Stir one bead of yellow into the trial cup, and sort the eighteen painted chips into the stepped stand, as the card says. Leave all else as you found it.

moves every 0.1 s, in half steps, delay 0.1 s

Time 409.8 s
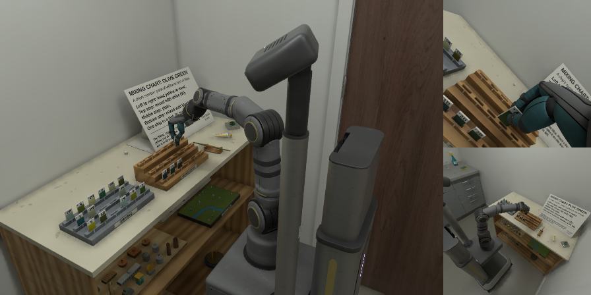C528 R459653549489599506415487551000t513534603i518543605m504543605e527605469

R520584519
R508556506
hold
hold
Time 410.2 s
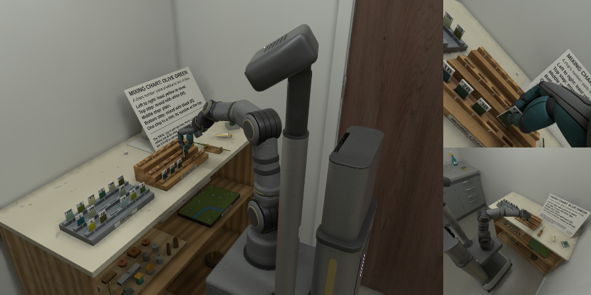C528 R462665553489599506415487551000t513534603i518543605m504543605e526605471

R498502501
hold
hold
Rm501487492
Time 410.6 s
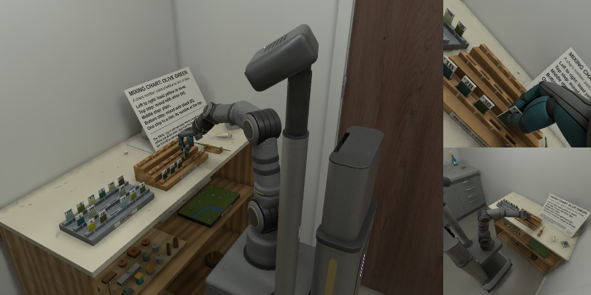C528 R462666553489599507415487551000t513534603i518543605m504543605e526605471

hold
R498500499
hold
hold
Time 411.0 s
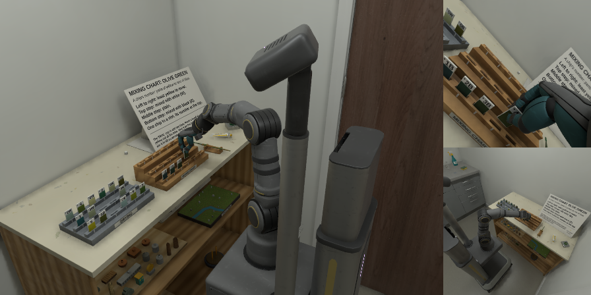C528 R462666553489599507415487551000t513534603i518543605m503543605e526605471

hold
hold
R501508502501496502500
R501518502502492501500
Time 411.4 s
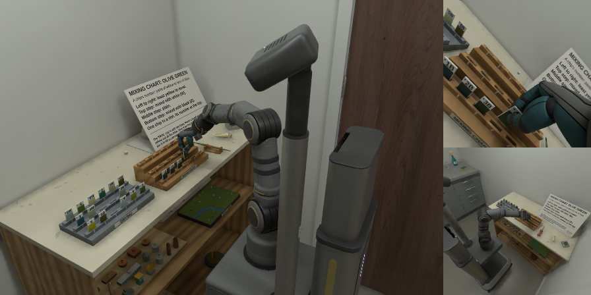C528 R462666553489599507415487551000t513534603i518543605m503543605e526605471

R501522502502492501500
R501522502
R498516501
R498516501
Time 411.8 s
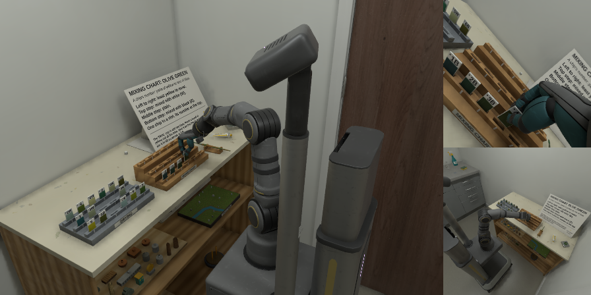C528 R462669553488599507413486547000t513534603i518543605m503543605e526606472

R498516501
R500520500
hold
hold
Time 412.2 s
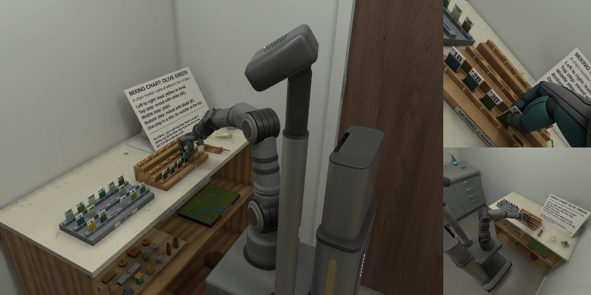C528 R462672553488599507413486547000t513534603i518543605m503543605e525606473

hold
hold
R501506502
R501510502t502523489i498485492m502490494
